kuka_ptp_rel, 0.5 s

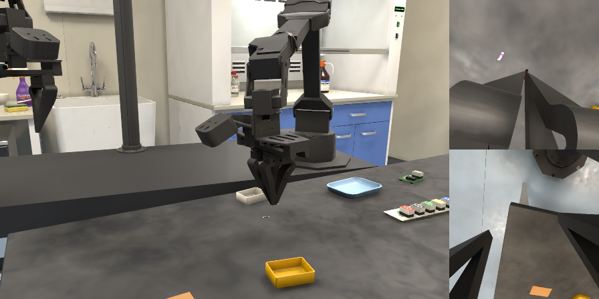R joints 48 1 98 -1 79 12, 307 -201 157, 3 0 -100, -59 81 -2, 66. L joints 40 29 80 -4 71 -41, 437 170 46, 5 5 -100, 99 14 5, 2. Camera 928 -68 259, -92 30 -24, 31 95 0

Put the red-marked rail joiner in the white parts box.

L: PTP_REL {A1 8.31, A2 -13.15, A3 18.23, A4 -0.05, A5 -5.61, A6 -0.78}
L: GRIP(0.0)
